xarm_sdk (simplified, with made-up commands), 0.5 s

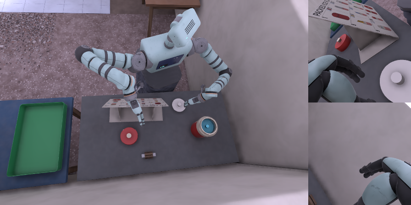R 419 -343 394, 34 0 -94, 94 0 34, 81, tips 13 -10 103, 18 89 104, 3 90 105. L 408 58 140, 1 0 -100, 3 100 0, 42, tips 12 -12 105, 20 -67 105, 6 -67 106. Base. Camera 590 -414 1172, -26 21 -94, 38 92 10
right.set_servo_cartesian([418.9, -343.1, 394.0, 160.1, -0.2, 90.3])
right.set_gripper_position(850)
right.move_thumb(12.6, -10.3, 103.3)
right.move_index(17.8, 89.0, 104.3)
right.move_middle(3.4, 89.6, 105.3)
left.set_servo_cartesian([407.6, 58.2, 139.5, -179.9, 0.8, 178.5])
left.set_gripper_position(447)
left.move_thumb(12.1, -12.1, 104.7)
left.move_index(19.9, -66.9, 105.4)
left.move_middle(5.5, -67.2, 105.6)
base.move(0.0, 0.0, 0.0)

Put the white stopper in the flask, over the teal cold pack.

right.set_servo_cartesian([418.9, -343.0, 394.1, 160.1, -0.1, 90.3])
left.set_servo_cartesian([361.4, 48.1, 113.6, -180.1, -0.1, 178.1])
left.move_thumb(12.2, -11.8, 104.7)
left.move_index(19.8, -67.3, 105.4)
left.move_middle(5.5, -67.2, 105.5)
